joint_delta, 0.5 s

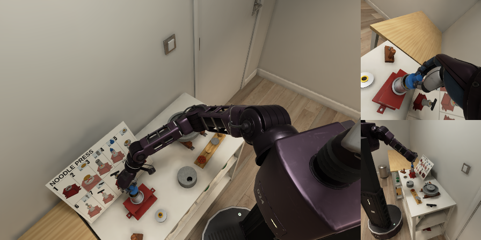R joints 17 47 -28 81 63 -45 -23, 489 -293 213, 0 1 -100, 88 47 0, 11, tips 12 26 104, 20 49 105, 6 49 105, -8 36 47, -18 36 43. Torso joints 928. Base. Camera 315 74 1097, -11 -59 -80, -96 27 -7

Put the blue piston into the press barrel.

R501499499500498499501489t501513496i499493497m500493497r500500500l500500500 B500500500
